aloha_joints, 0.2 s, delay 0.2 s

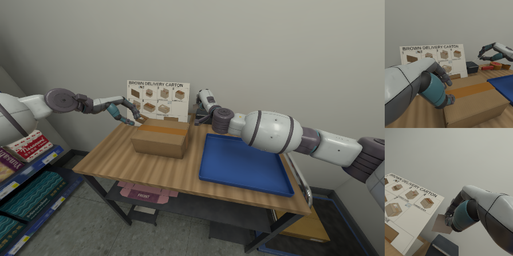R joints 97 45 -80 110 -15 -53 94, 882 -81 201, 77 19 -60, 61 4 79, 0, tips 21 50 152, 29 65 153, 5 70 153. L joints 115 70 -91 104 109 -32 17, 759 250 189, 0 -59 -81, -95 25 -18, 27, tips 21 -34 153, 30 -82 155, 6 -82 154. Torso joints 430. Base. Camera 225 -5 536, 79 -4 -61, -6 -100 0
[2.010, 1.217, -1.586, 1.822, 1.899, -0.556, 0.301, 0.23, 0.021, -0.034, 0.153, 0.030, -0.082, 0.155, 0.006, -0.082, 0.154, 1.690, 0.792, -1.389, 1.919, -0.256, -0.923, 1.642, 0.00, 0.021, 0.050, 0.152, 0.029, 0.065, 0.153, 0.005, 0.070, 0.153, 0.430, 0.000, 0.000, 0.000]

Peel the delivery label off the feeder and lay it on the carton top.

[2.010, 1.217, -1.586, 1.822, 1.899, -0.556, 0.301, 0.23, 0.021, -0.034, 0.153, 0.030, -0.082, 0.155, 0.006, -0.082, 0.154, 1.798, 0.843, -1.440, 1.917, -0.104, -0.557, 1.594, 0.00, 0.022, 0.058, 0.149, 0.029, 0.057, 0.150, 0.006, 0.068, 0.152, 0.430, 0.000, 0.000, 0.000]
